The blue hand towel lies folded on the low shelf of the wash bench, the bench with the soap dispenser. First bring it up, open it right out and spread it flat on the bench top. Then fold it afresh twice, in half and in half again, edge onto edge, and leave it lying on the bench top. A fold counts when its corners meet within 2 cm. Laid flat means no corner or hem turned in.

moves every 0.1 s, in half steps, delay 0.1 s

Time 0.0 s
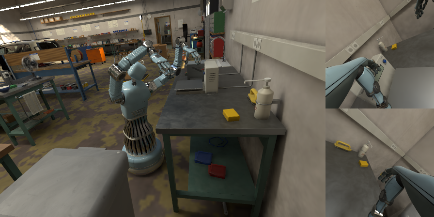C526 R495572529500600500558500418108t516523626i525655627m507655627r489656622l472656603e414557523 L554576622500600500442500582108t516477626i525345627m507345627r489344622l472344603e517599670

hold
R497496501 L497496501
R497488501e499492504 L497488501e499492502
R497478503e498482506 L497480503e496482505
R496470505498500499500e495472507 L496472505e495474507
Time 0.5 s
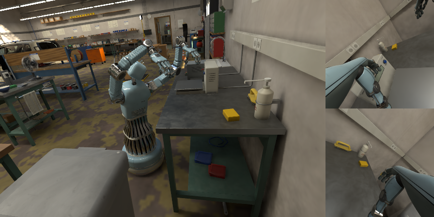C526 R495570530500600500558500418108t516523626i525655627m507655627r489656622l472656603e414556524 L553575623500600500442500582108t516477626i525345627m507345627r489344622l472344603e517598670

R497464503e492466510 L497464503498500499500e498466506
R497456501e491460514 L497456501e497458501
R497450501e494458517 L497448501e500452494
R497448501e494458517 L497448501e500450494
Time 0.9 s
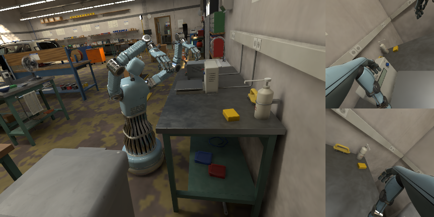C526 R494560530500600499558499418108t516523626i525655627m507655627r489656622l472656603e413547527 L553564623500600499442501582108t516477626i525345627m507345627r489344622l472344603e517588670

R499452502e493460514 L498452499e498454499
R500458500e491460512 L500456500e494456506
R498458499e491460512 L500458500e492456510
R498458499e492460510 L497458501e492458510
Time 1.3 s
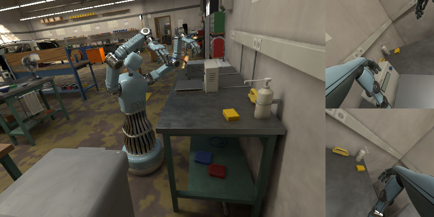C526 R494550531500600499558500418108t516523626i525655627m507655627r489656622l472656603e411537531 L553554624500600499442501582108t516477626i525345627m507345627r489344622l472344603e516578671

R500456500e491458512 L498456499e492456510
R500456500e491458512 L498456499e492454510
R497456501e491458512 L498456499e492454510
R498460499e492460510 L500458500e491456512
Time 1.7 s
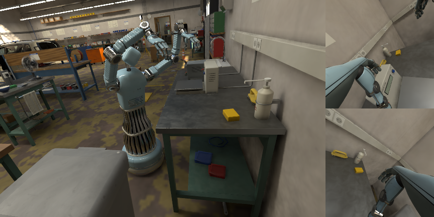C526 R494540531500600499558500418108t516523626i525655627m507655627r489656622l472656603e410528534 L553545624500600499442501582108t516477626i525345627m507345627r489344622l472344603e514567673

R500458500e494460511 L500458500e492456510
R500456500e494458511 L500456500e493454508
R500456500e493456512 L498454499e492452510
R499456497e492458510 L498454499e492452510
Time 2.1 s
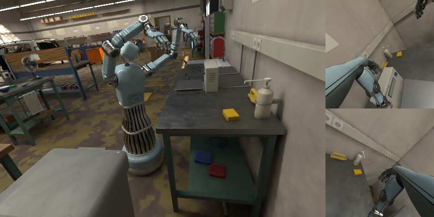C526 R494532531500600499558499418108t516523626i525655627m507655627r489656622l472656603e409521536 L553537623500600499442500582108t516477626i525345627m507345627r489344622l472344603e513560674

R499458497e495458509 L498456499e492452510
R500454500e494458511 L501454498e491452507
R500456500e496458511 L501456498e493452508
R499456497e494458511 L498456499e493454508
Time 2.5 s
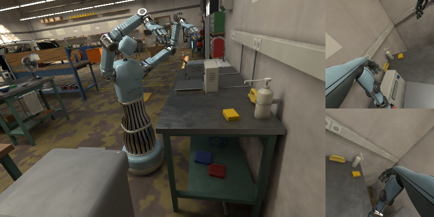C526 R494522530500600499558500418108t516523626i525655627m507655627r489656622l472656603e408511538 L553527623500600499442501582108t516477626i525345627m507345627r489344622l472344603e511549676

R499460497e495460509 L498460499e493456508
R498462499e495462507 L500460500e493456508
R500460500e497462508 L500460500e494456506
R501460498e497460508 L501460498e494456506
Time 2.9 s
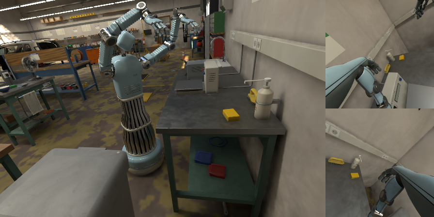C526 R494513530500600499558500418108t516523626i525655627m507655627r489656622l472656603e407503540 L553518623500600499442500582108t516477626i525345627m507345627r489344622l472344603e509539678

R501462498e497460508 L499460497e494456506
R499466497e496462505 L499464497e495458507
R499472497e496464501 L498470499e497466508
R501480498e498474499 L500478500e500474506
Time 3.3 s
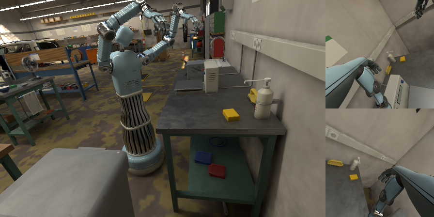C526 R495506530500600499558500418108t516523626i525655627m507655627r489656622l472656603e407494542 L553510623500600499442500582108t516477626i525345627m507345627r489344622l472344603e508529679

R501488498502500501500e500486500 L501488498500500500500e499486502
L501498498502500501500e501494498
hold
hold
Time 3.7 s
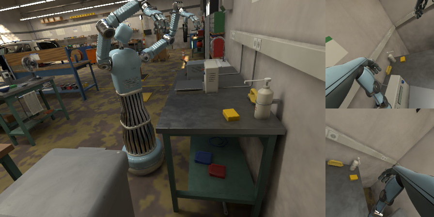C526 R495504529499600500558501418108t516523626i525655627m507655627r489656622l472656603e407490542 L554508622499600500442500582108t516477626i525345627m507345627r489344622l472344603e508526680

hold
hold
L502504501
L506516500
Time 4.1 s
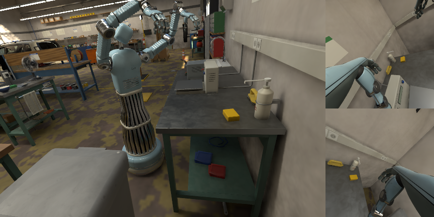C526 R495504529500600500558500418108t516523626i525655627m507655627r489656622l472656603e407490542 L554508622500600500442500582108t516477626i525345627m507345627r489344622l472344603e508526680

L513532498502498501500
L518548496504498501500e512534502
L519564488506502502500e517546500
L520576475506506502500e518554498
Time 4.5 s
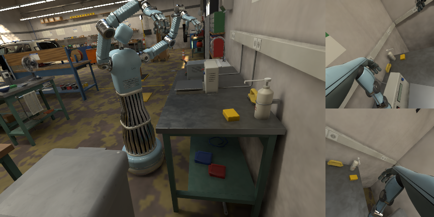C526 R495504529500600500558500418108t516523626i525655627m507655627r489656622l472656603e407490542 L557519621499600503442497582108t516477626i525345627m507345627r489344622l472344603e511533680

L516590461508508503500e520562492
R498500499 L506602443508512503500e526572480
L495606420508520501500e529574468
L478608396509526499500e527576455
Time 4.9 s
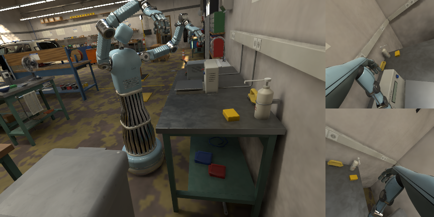C526 R495504530500600500558500418108t516523626i525655627m507655627r489656622l472656603e407490542 L559541609498600509451491586108t516477626i525345627m507345627r489344622l472344603e516548676

L456606375507532498500e531574437
L430596360506540496500e528576423
L405582351503546492500e524566411
L381568348500550489500e519552407
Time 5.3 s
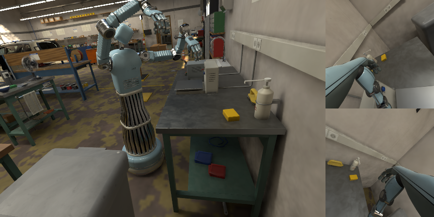C526 R495503529499600500558500418108t516523626i525655627m507655627r489656622l472656603e407491542 L549560584503599515472487595108t516477626i525345627m507345627r489344622l472344603e521560665

L360558353500554487500e514546397
L346542367497554484500
L338528390495554483500
L338520414493552485500
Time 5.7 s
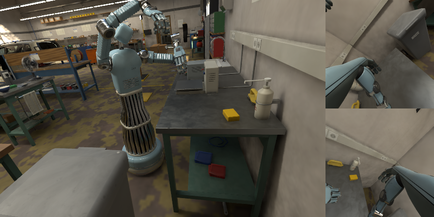C526 R495504529499600500558500418108t516523626i525655627m507655627r489656622l472656603e407490542 L518571553520597512510486599108t516477626i525345627m507345627r489344622l472344603e524568643

L350516433493548485500
L368512454495542485500e492500429
L389508471495536490500e491494443
L414506484496528492500e492498459
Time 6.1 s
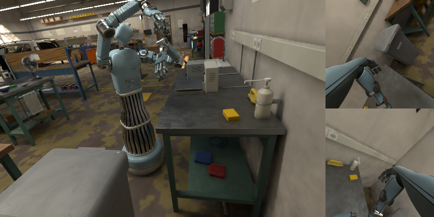C526 R495504529499600500558500418108t516523626i525655627m507655627r489656622l472656603e407490542 L488575539534594499541486590108t516477626i525345627m507345627r489344622l472344603e523570623

L444504490496518494500e494500475
L474502497
L494500500499502502500
hold
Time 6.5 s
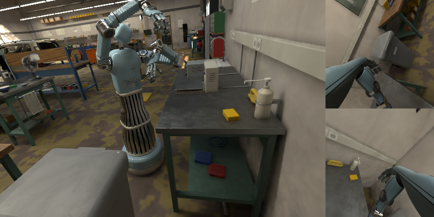C526 R495504529500600500558500418108t516523626i525655627m507655627r489656622l472656603e407490542 L478575537538592493550486585108t516477626i525345627m507345627r489344622l472344603e521569617

hold
hold
L491512488497496503500t500499500i500501500r500502500l500501501
L482528474494490506500t500495501i500504501m500502500r500506500l500503503
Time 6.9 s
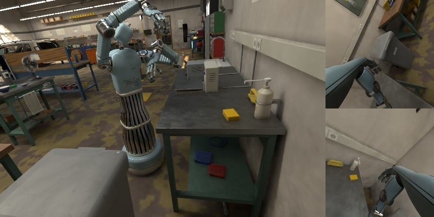C526 R495503529500600500558500418108t516523626i525655627m507655627r489656622l472656603e407490542 L477577536536593493550487586108t516477626i525345627m507345627r489345622l472344603e521570616

L468544459490482511500t500495500i500505500m500505500r500505500
L460558445488476515500t500493501i500510500m500511500r500510500l500505502
L456566439486474516500t500493502i500510500m500511500r500505500l500506501
L455568437486472516500t500490500i500508500m500509500r500509500l500510500
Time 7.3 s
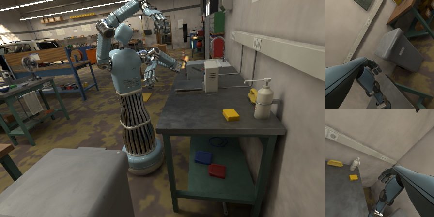C526 R495504529500600500558500418108t516523626i525655627m507655627r489656622l472656603e407490542 L470587527529595492538497593100t516470627i525354628m506353627r489354622l472350607e517578612

L455568437483472517500t500491501i500501500m500500501r500505500l500505499
L453570436483472517500t500492500i500504501m500501501r500505500l500503499
L453572436483472517500t500495499i500510500m500511500r500509500l500504499
L453570436483472517500t500494498i500511499m500511499r500511500l500511500
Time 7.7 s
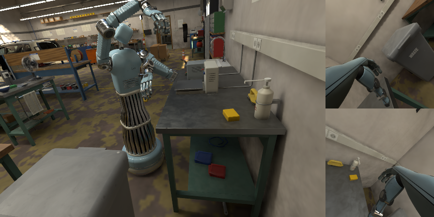C526 R495504529499600500558500418108t516523626i525655627m507655627r489656622l472656603e407490542 L459604511518597485514512598082t516460628i525363628m506361628r489362622l472359606e502598604

L455570437483472517500t500495499i500510499m500511499r500512500l500512500
L454572439484472515500t500491500i500512500m500512500r500512500l500512500
L454570439486472516500t500488500i500512500m500512500r500510500l500510500
L457566442486474516500t500488500i500510500m500511500r500505500l500505500
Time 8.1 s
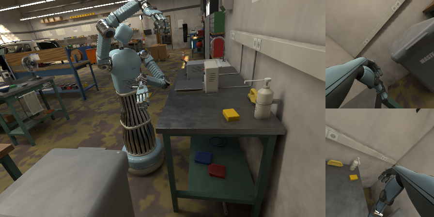C526 R495504529499600500558500418108t516523626i525655627m507655627r489656622l472656603e407490542 L448619497509597478491523597056t516450628i525378627m506377627r489378622l473375606e483611600

L467552456487480512500t500488499m500505500r500505500l500505500
L477536470491486507500t500498500m500501500
L488520485494492504500t500492500i500507500m500504500l500503500
Lt500497500i500502500m500501500
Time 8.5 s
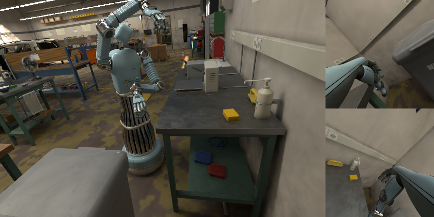C526 R495504529500600500558500418108t516523626i525655627m507655627r489656622l472656603e407490542 L443627489506596473478528594043t516442627i525383627m506382627r489382622l473379606e473616599

Lt500492499i500504499m500503499
Lt500500499i500497500m500499500
hold
Lt500503500
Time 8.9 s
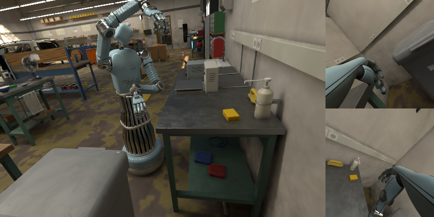C526 R495504529500600500558500418108t516523626i525655627m507655627r489656622l472656603e407490542 L443628489506596472478529593035t516436627i525386627m506384627r489383622l473380606e472616599

R500502500 L500500500
R500506500e499506497 L501506498e504504495
R500512500e501514498 L501514498e504512495
R501520498e501520496 L500522500e501522496
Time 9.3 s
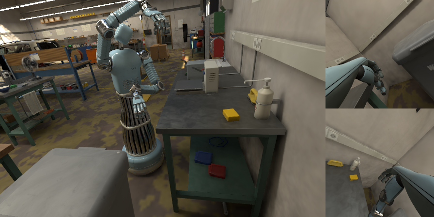C526 R495505529500600500558500418108t516523626i525655627m507655627r489656622l472656603e407491542 L443629489506596472478529593038t516438627i525384627m506383627r489383622l473380606e472617599

R500526500e502526494 L499526502e501528498
R500532500e503532492 L499532502e501536496
R500538500e503538492 L500538500e501542496
R500544500e502542488 L500544500502500501500e499546496
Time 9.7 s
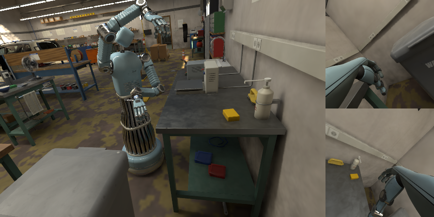C526 R495511529500600500558500418108t516523626i525655627m507655627r489656622l472656603e407497541 L443635489506596472478529593038t516438627i525384627m506383627r489383622l473380606e473623599

R500550500e501544485 L500548500e499548497
R500550500e503544486 L500548500e501548498
R501546498e504542489 L500546500e501548498
R500540500e505540491 L500540500e501546496
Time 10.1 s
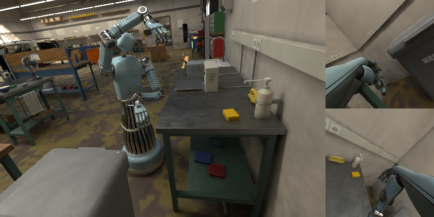C526 R495522529500600500558500418108t516523626i525655627m507655627r489656622l472656603e407506537 L443646489505596473478528593038t516438627i525384627m506383627r489383622l473380606e473633598

R500540500502500501500e504540489 L500542500e501546496
R500538500e506540489 L500540500e501546496
R500540500e506540489 L499540502e501546496
R500542500e504540489 L499540502e501546496
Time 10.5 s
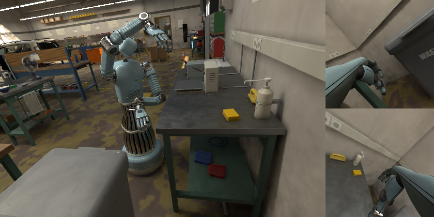C526 R496531528500600501558501418108t516523626i525655627m507655627r489656622l472656603e408515535 L443655489505596473478528593038t516438627i525384627m506383627r489383622l473380606e473644598

R500540500e504540489 L500538500e502546494
R500540500e506542489 L500540500e504546495
R500540500e506540489 L500540500e506546494
R500538500e506540489 L500540500e508544490
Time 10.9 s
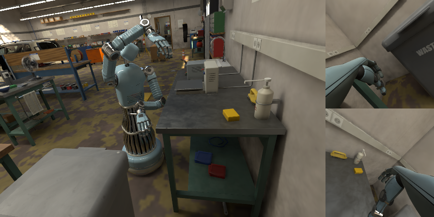C526 R496541528500600501558501418108t516523626i525655627m507655627r489656622l472656603e409524532 L443665489505596473478528593038t516438627i525384627m506383627r489383622l473380606e474654597

R500542500e507542488 L500542500e510544491
R500542500e509542488 L497542501e510544489
R499542502e509544486 L497542501e512544490
R499540502e509542486 L500542500e512544490
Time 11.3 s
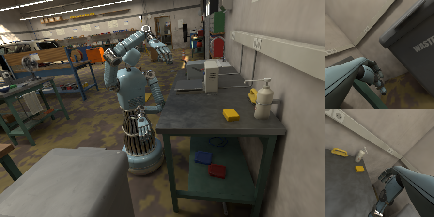C526 R496551528500600501558501418108t516523626i525655627m507655627r489656622l472656603e411536529 L443675489505596473478528593038t516438627i525384627m506383627r489383622l473380606e476666594

R500540500e509540488 L502540501e510544491
R500540500e509540488 L500538500e506544489
R500542500e509542486 L500542500e503546492
R500540500e509542486 L499542502e502548494
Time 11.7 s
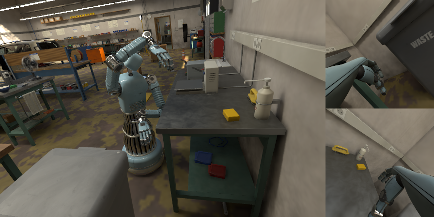C526 R496559528500600501558501418108t516523626i525655627m507655627r489656622l472656603e412542527 L443683489505596473478528593038t516438627i525384627m506383627r489383622l473380606e478674593

R500538500e509540488 L499538502e501548492
R499540502e509542486 L498540499e500550494
R499540502e511542487 L498540499e500550494
R500542500e511542487 L500540500e500550494
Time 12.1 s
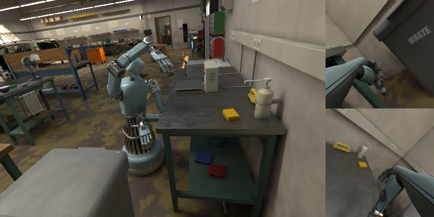C526 R496568528500600501558501418108t516523626i525655627m507655627r489656622l472656603e414552523 L443692489505596473478528593038t516438627i525384627m506383627r489383622l473380606e478684592

R499542502e509542486 L500542500e500550494
R499542502e511542487 L500542500e500550494
R499540502e511542487 L499540502e500550494
R500538500e511542487 L499538502e501548492
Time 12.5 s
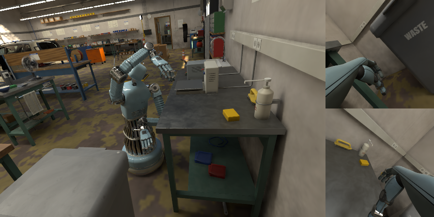C526 R496578528500600501558501418108t516523626i525655627m507655627r489656622l472656603e417563520 L443702489505596473478528593038t516438627i525384627m506383627r489383622l473380606e479698590

R498540499e511542487 L500540500e500548494
R497538501e511542487 L500538500e500548494
R499538502e512540490 L500538500e501548492
R499540502e513542488 L500540500e498548493
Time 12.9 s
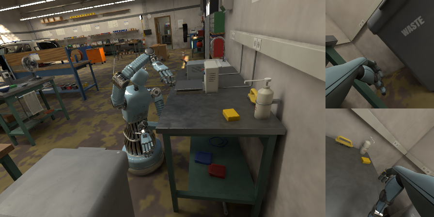C526 R496586528500600501558501418108t516523626i525655627m507655627r489656622l472656603e419570517 L443710489505596473478528593038t516438627i525384627m506383627r489383622l473380606e479706589

R499540502e513542488 L500540500e498548495
R499538502e512540490 L500538500e498548493
R499536504e512540490 L500538500e501548492
R497534503e512538491 L500534500e499548491
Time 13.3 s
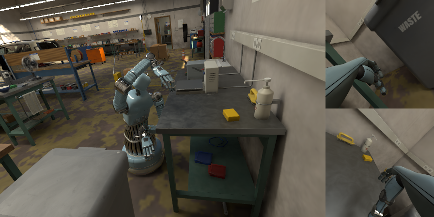C526 R496595528500600501558501418108t516523626i525655627m507655627r489656622l472656603e421579515 L443719489505596473478528593038t516438627i525384627m506383627r489383622l473380606e479717588

R497528503e510534495 L500528500e498546489
R499520504e507526498 L499522502e499538491
R499516504498500499500e503516499 L497516501e499524496
R497510503e499508497 L498508499498500499500e499512497
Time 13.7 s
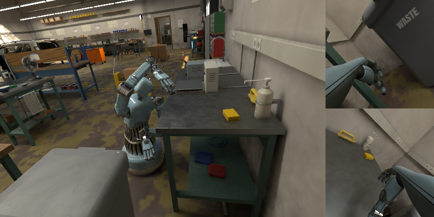C526 R495600529500600501557501418108t516523626i525655627m507655627r489656622l472656603e423587513 L443724489505596473478528593038t516438627i525384627m506383627r489383622l473380606e479727586

R497504503
L500502500
hold
hold
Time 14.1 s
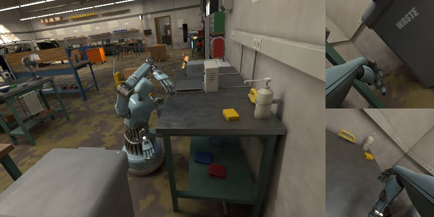C526 R495601529500600500558500418108t516523626i525655627m507655627r489656622l472656603e423587513 L443725489506596472478529593038t516438627i525384627m506383627r489383622l473380606e478728586

hold
E498501
E482508
E454520
E419535
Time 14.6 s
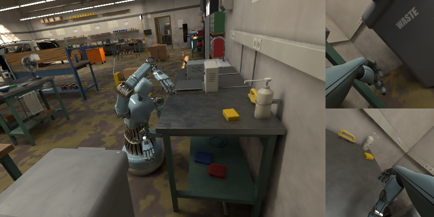C526 R495601529500600500558500418108t516523626i525655627m507655627r489656622l472656603e423587513 L443725489506596472478529593038t516438627i525384627m506383627r489383622l473380606e478728586

E391547
E377553
E379552
E397544
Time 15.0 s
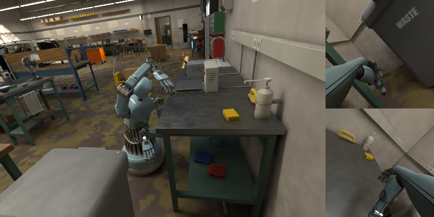C526 R495601529500600500558500418108t516523626i525655627m507655627r489656622l472656603e423587513 L443725489506596472478529593038t516438627i525384627m506383627r489383622l473380606e478728586

E429530
hold
hold
hold
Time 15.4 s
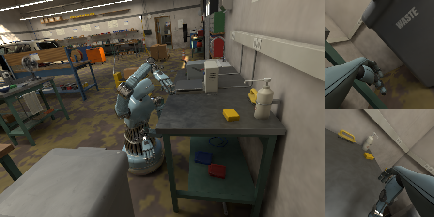C526 R495601529500600500558500418108t516523626i525655627m507655627r489656622l472656603e423587513 L443725489506596472478529593038t516438627i525384627m506383627r489383622l473380606e478728586

hold
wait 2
L504500503i500499500
L517508512499494503500
L533516522500490509500t500502500i500498500m500499500r500499500l500499500
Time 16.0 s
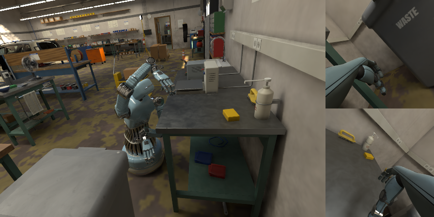C526 R495601529500600500558500418108t516523626i525655627m507655627r489656622l472656603e423588513 L443725489506596472478529593038t516438627i525384627m506383627r489383622l473380606e479728586

L554526533500484513500
L573534544500480518500t500503500i500498500m500498500r500498500l500498500e527510573
L580538550499478521500r500498500e532506582
L583540550498476519500t500503500i500498500m500498500r500498500l500498500e528502584
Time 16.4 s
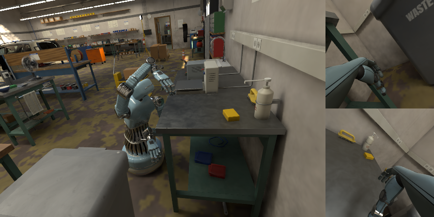C526 R495601529500600500558500418108t516523626i525655627m507655627r489656622l472656603e423588513 L454731496499596472465526590040t516439627i525382627m506382627r489382622l473379606e482731598

L584540552500476518500r500498500e523498582
L584540552501476520500t500503500i500498500m500498500r500498500l500498500e520492581
L583540550501476520500e518488578
L583540550500476518500t500503500i500498500m500498500r500498500l500498500e516484577
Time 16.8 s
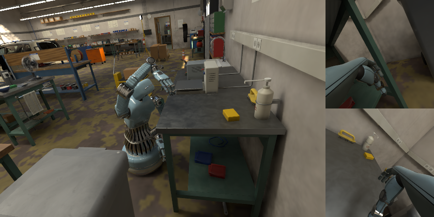C526 R495601529500600500558500418108t516523626i525655627m507655627r489656622l472656603e423588513 L472739507489595471446519582044t516441627i525380627m506380627r489379622l472377606e488730616

L580540554499476512500i500499500e511482573
L577540556500476504500e505482569
L574538559502478495500e496482564
L572536560502478486500e490482561
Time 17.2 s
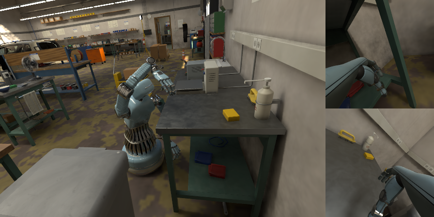C526 R495601529500600500558500418108t516523626i525655627m507655627r489656622l472656603e423588513 L490748519486594468431514571047t516443627i525379627m506379627r489378622l472375606e491726633

L569536562501478479500e485484554
L569538562503480479500
L569538562503480479500
L569536562503478479500e479488535
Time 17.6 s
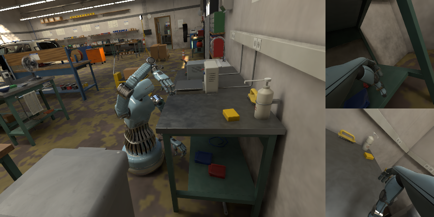C526 R495601529500600500558500418108t516523626i525655627m507655627r489656622l472656603e423588513 L508757534505595469422523558048t516443627i525379627m506378627r489378622l472375606e488721648

L569536562503478479500e482490527
L568536560503480479500e484492521
L568538560503480479500e485496514
L570538559503478479500e487498506
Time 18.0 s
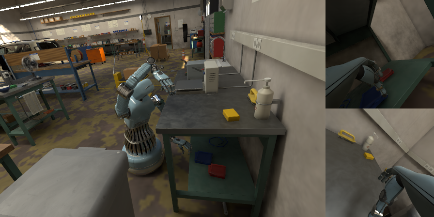C526 R495601529500600500558500418108t516523626i525655627m507655627r489656622l472656603e423588513 L524765548525593472419535546048t516443627i525379627m506378627r489378622l472375606e484719653

L570538559503478479500e493502499
L568538556504480480500e497504495
L563540542504484485500e504508485
L557538525503488487500e511512477
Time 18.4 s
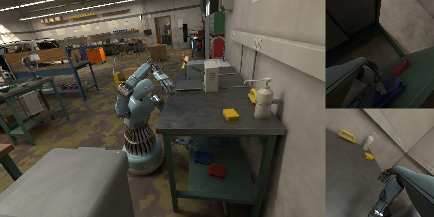C526 R495601529500600500558500418108t516523626i525655627m507655627r489656622l472656603e423587513 L540774561542588479419547535048t516443627i525379627m506378627r489378622l472375606e484720652

L542534508
L526526498
L512512496500498500500
L504502498
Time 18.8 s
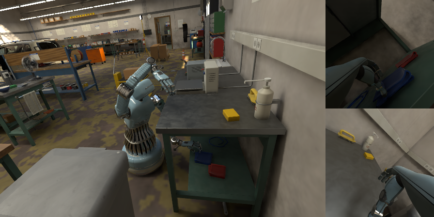C526 R495601529500600500557500418108t516523626i525655627m507655627r489656622l472656603e423588513 L549781563546587482420550532048t516443627i525379627m506378627r489378622l472375606e486722648

hold
hold
L505500491504500507500
L511498481506500517500
